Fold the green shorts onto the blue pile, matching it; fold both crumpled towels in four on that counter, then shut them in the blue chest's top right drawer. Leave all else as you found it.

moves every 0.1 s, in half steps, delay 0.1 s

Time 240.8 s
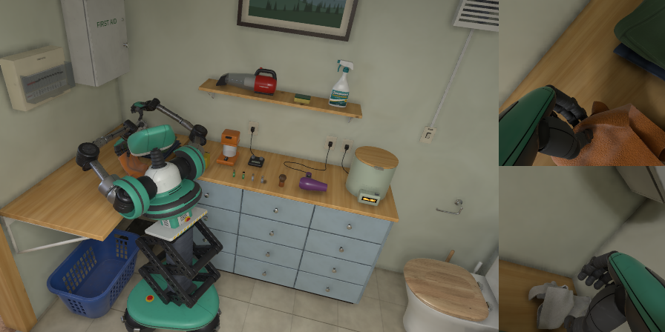C532 R337739764467590528431457558056t515511624i521582625m504582625r487583621l472585610e447738715 L346765677519598491589479459006t518460623i522439626m504440625r487447622l472445609e334715589

hold
hold
hold
L500498500
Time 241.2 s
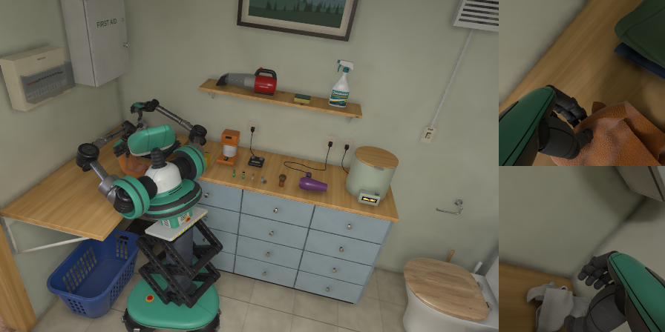C532 R337738764466590529432456558056t515511624i521582625m504582625r487583621l472585610e447738715 L346765677519598492589479459006t518460623i522439626m504440625r487447622l472445609e333715589

hold
hold
L485508506499500496500
L468520513499500494500
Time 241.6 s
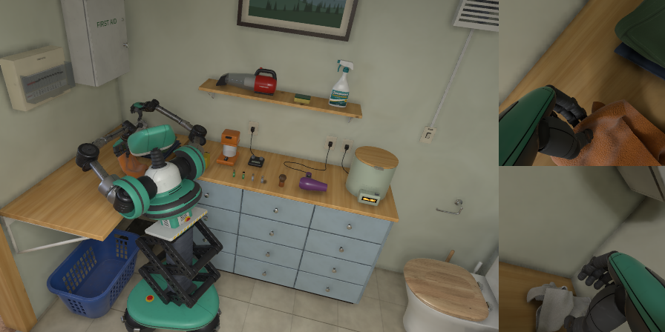C532 R337738764466590529432456558056t515511624i521582625m504582625r487583621l472585610e447737715 L344765678520598491589479459006t518460623i522439626m504440625r487447622l472445609e333716589

L460524515497500495500
L462522515497500495500
L466522514499500494500
L466520514499500496500
